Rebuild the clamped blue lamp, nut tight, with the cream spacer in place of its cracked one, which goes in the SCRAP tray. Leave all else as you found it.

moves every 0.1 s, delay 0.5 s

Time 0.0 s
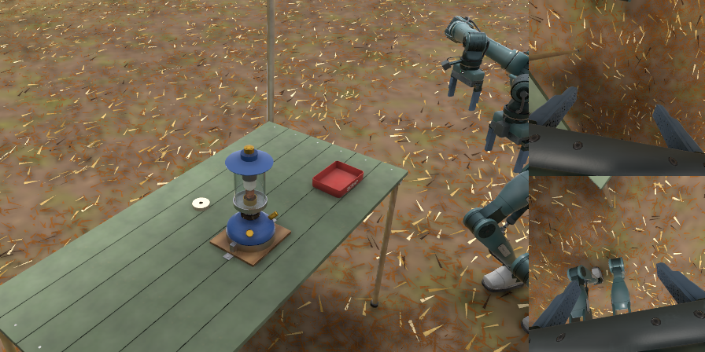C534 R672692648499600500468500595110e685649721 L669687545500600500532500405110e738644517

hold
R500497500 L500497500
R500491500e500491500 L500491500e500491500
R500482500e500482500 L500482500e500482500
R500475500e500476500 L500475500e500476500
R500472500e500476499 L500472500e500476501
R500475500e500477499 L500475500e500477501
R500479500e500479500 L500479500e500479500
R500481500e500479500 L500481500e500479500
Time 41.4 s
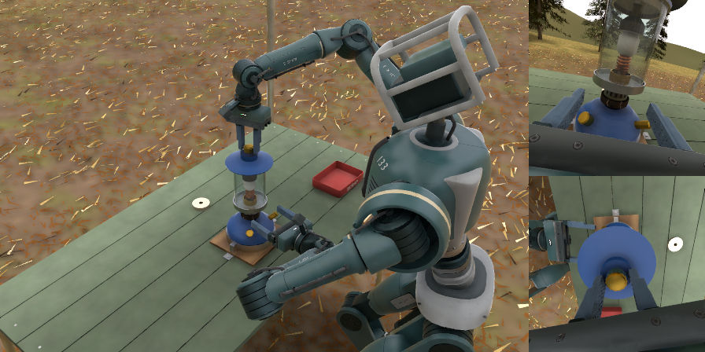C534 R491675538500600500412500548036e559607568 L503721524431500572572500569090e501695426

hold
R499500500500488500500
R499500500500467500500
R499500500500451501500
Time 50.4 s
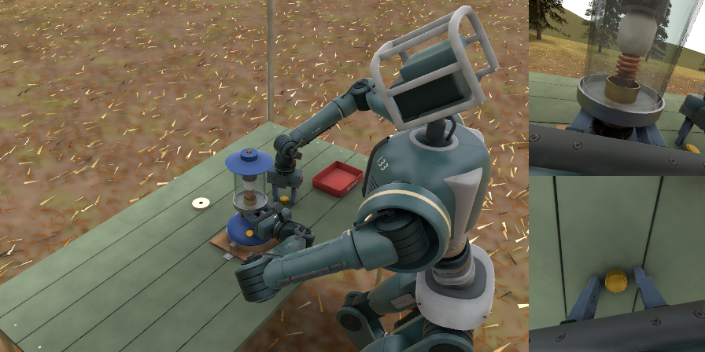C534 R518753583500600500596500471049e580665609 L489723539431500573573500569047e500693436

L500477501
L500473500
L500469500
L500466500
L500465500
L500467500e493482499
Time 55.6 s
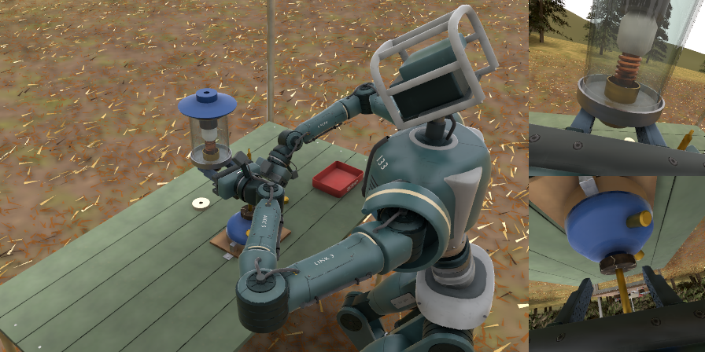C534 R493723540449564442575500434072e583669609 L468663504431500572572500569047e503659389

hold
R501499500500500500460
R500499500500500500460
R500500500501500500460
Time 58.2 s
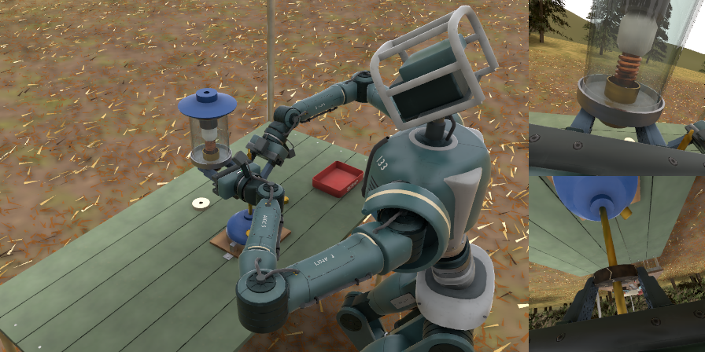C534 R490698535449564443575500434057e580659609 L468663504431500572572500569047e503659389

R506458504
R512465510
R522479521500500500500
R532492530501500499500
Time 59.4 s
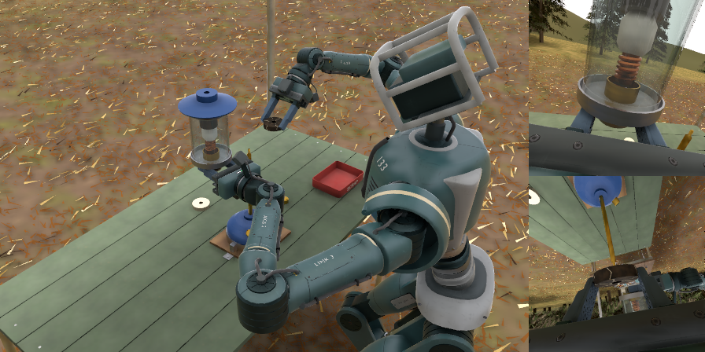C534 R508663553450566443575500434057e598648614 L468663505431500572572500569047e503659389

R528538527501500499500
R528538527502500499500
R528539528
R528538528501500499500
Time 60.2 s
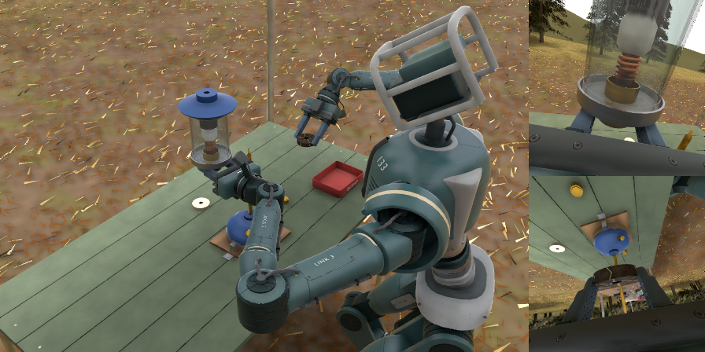C534 R533692578453570446575500434057e633657612 L468663504431500572572500569047e503659389

R528538528501500499500
R528539528502500498500
R527538527
R525535525502500499500e501504500
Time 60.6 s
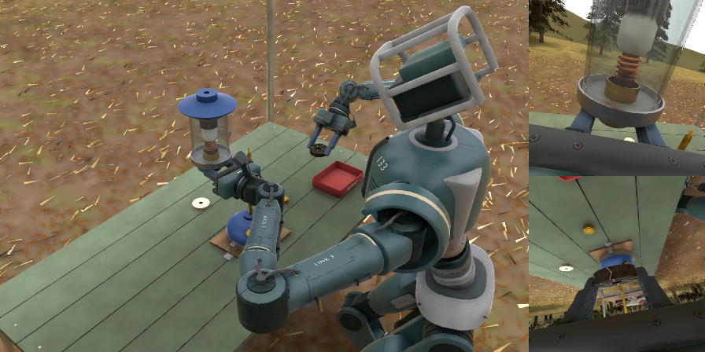C534 R545708589454571447575500434057e643657608 L468663504431500572572500569047e503659389

R519526520
R513517513
R507508506
hold
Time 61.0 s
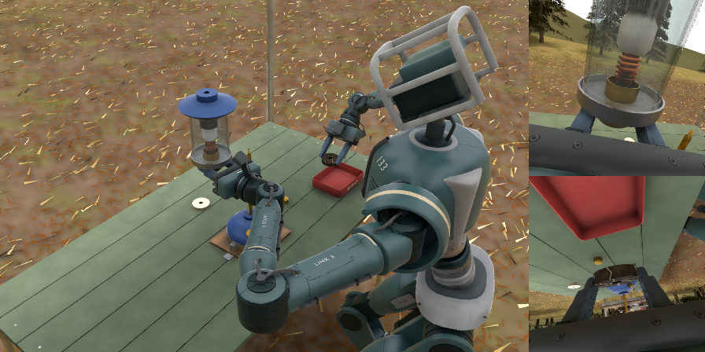C534 R557725601455573449575500434057e647656606 L468663504431500572572500569047e503659389

hold
hold
hold
R501507502
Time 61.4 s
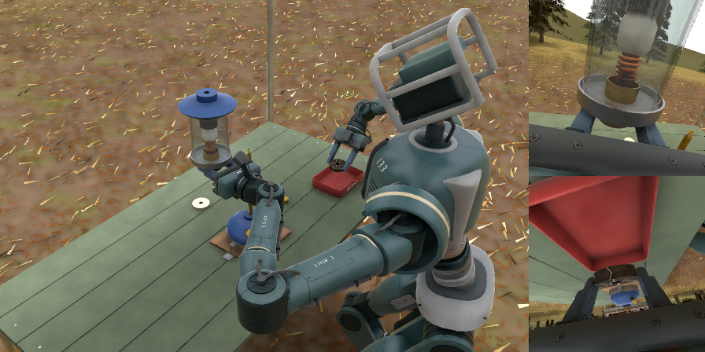C534 R564735608456574449575500434057e647658606 L468663505431500572572500569047e503659389

R502515504
R502522506
R502523506
R502521504
R502518502501501500500
R501515501
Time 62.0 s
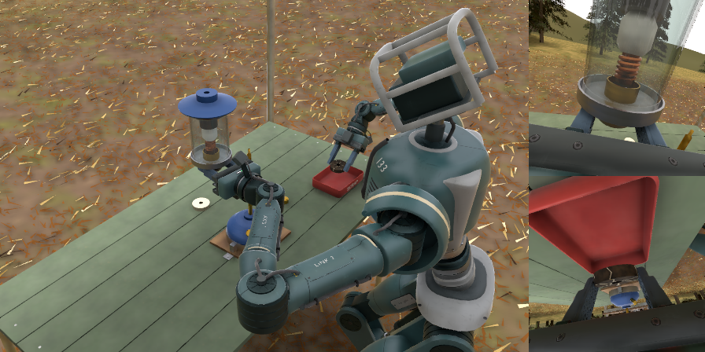C534 R565736609456574449575500434057e647658606 L468663504431500572572500569047e503659389

R501512500
R500507500
hold
hold
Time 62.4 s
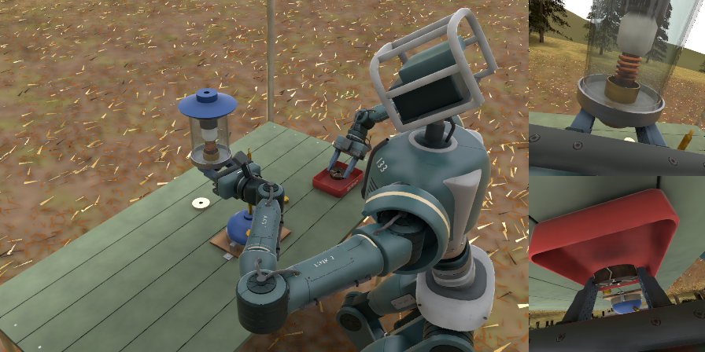C534 R565745611456574449576500435057e642659608 L468663505431500572572500569047e503659389

hold
R500499500500500500513
hold
hold
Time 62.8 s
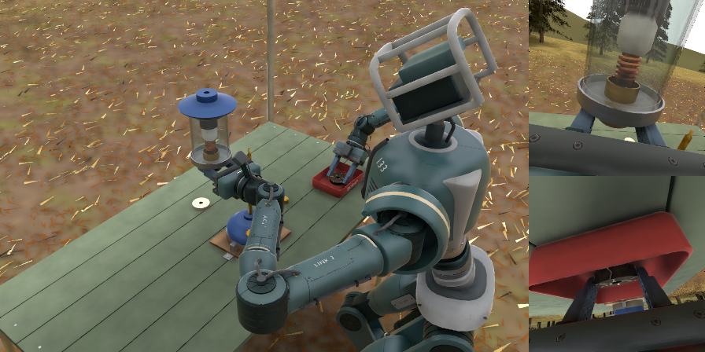C534 R566750611456574450575500434057e639660609 L468663505431500572572500569047e503659389

hold
R501495500
R501487500
R500477499
R500469499
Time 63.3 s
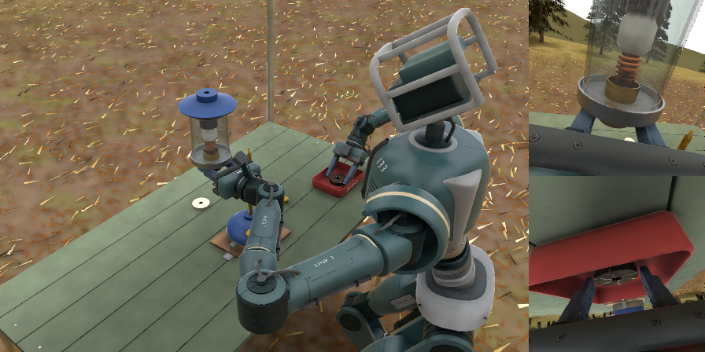C534 R566750611456574450575500434069e639660609 L468663504431500572572500569047e503659389

R496465498499500500520
R488466496499501500500
R474474492499502501500
R460486489499504501500
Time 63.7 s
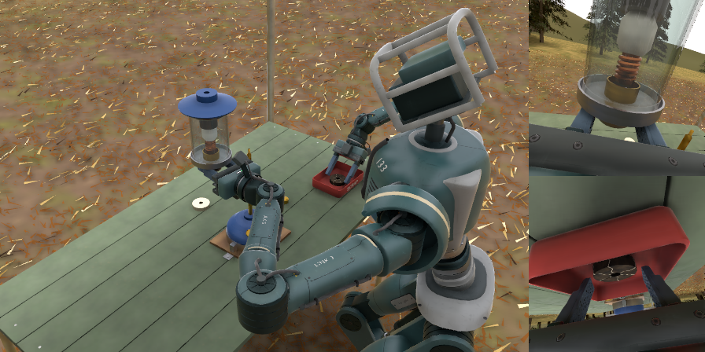C534 R566747611456574450575500434070e641660609 L468663505431500572572500569047e503659389

R449496486499506501500
R445500485499506502500
R445501484498506502500e464506513
R445502485498506502500e460504512
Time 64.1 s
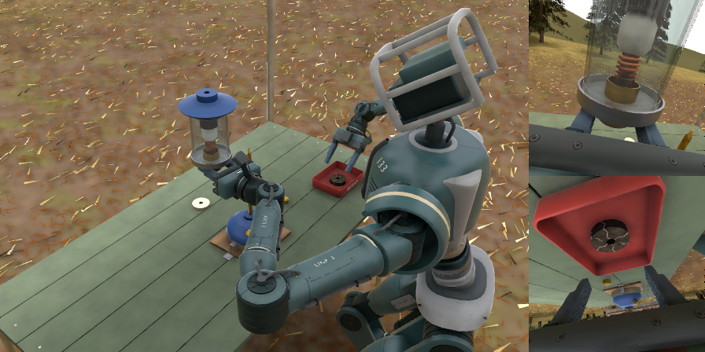C534 R563734610455574450574500433082e646657606 L468663504431500572572500569047e503659389

R445502485499507502500e457503510 Le499498500
R445503486500507502500e456504508
R445502486499507501500
R445502485499506501500
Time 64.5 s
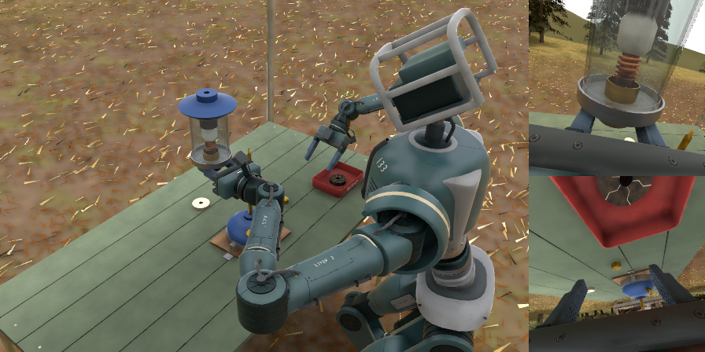C534 R544731605450573452569500428090e636660611 L468663505431500572572500569047e503659390

R446501485499506502500
R446502485499506502500
R445502486499507502500
R444502485499507502500
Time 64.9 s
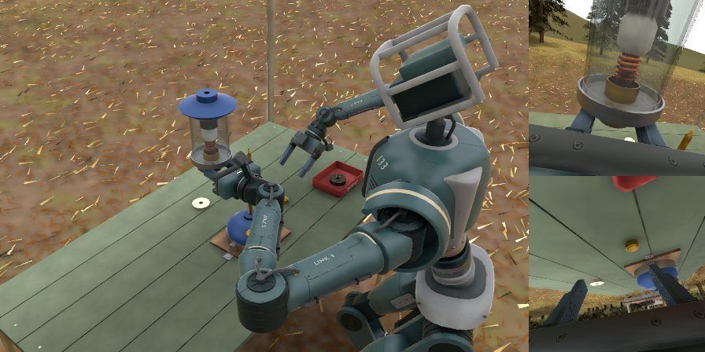C534 R521732598444570456563501422090e619661615 L468663504431501572572500569047e503659390

R445502486499507502500
R446502486499506502500
R446502486499506502500
R447502486499506502500
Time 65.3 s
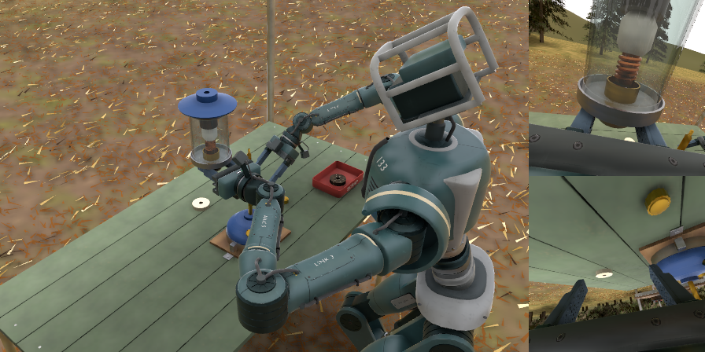C534 R498733592439568459556500417090e599664614 L468663505431500572572500569047e503659390

R455501488500506501500
R468501492500505501500
R481500496
R493501499
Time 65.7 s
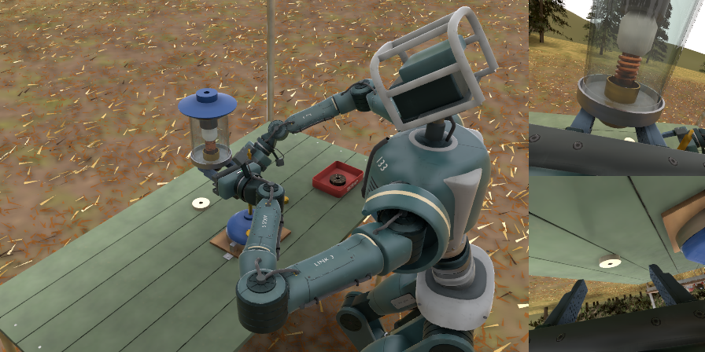C534 R474734585434566464548500412090e579667608 L468663504431500572572500569047e503659390

hold
hold
hold
hold
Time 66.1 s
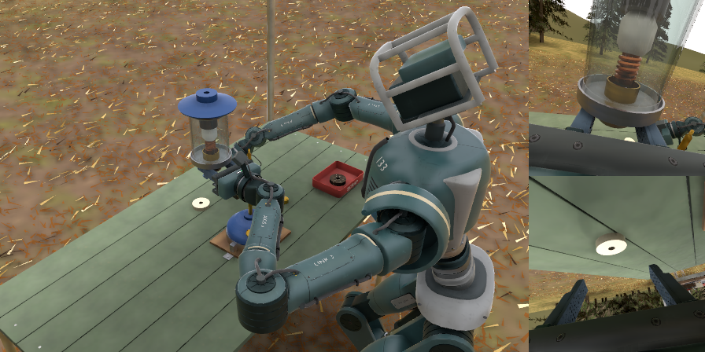C534 R455734580430564468541500409090e563670598 L468663504431500572572500569047e503659390

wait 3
R498504499500500500494
R495510498
R491519496
R489524495
R490522495
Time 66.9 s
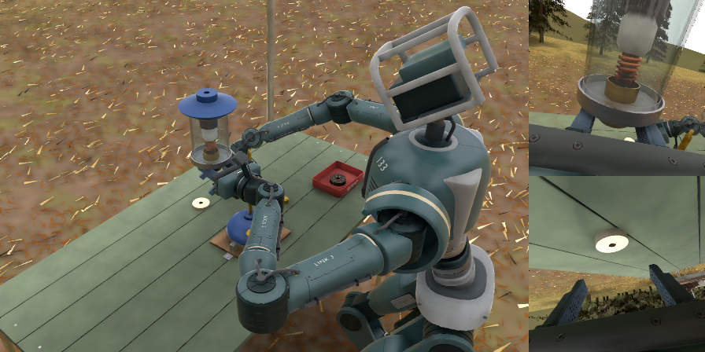C534 R453735579430564469540500408090e562670597 L468663504431500572572500569047e503659389

R492518497
R495515499
R496513498
R497511499
